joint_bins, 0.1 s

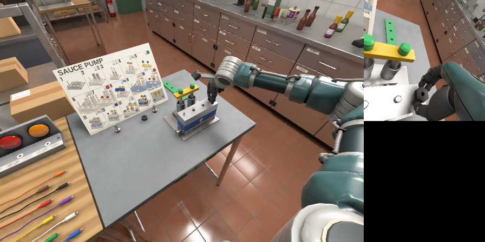R joints 81 69 -91 97 54 -60 62, 590 -376 985, -1 1 -100, 92 -39 -1, 29, tips 16 24 124, 24 69 125, 6 69 125, -10 40 59, -22 39 53. Torso joints 753. Base. Head -23 49. Camera 125 -36 1472, 61 -25 -75, -39 -92 0

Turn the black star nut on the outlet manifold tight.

127 130 130 121 154 141 81 76 128 128 128 128 128 128 128 128 128 128 128 128 128 128 128 128 128 128 128 128 128
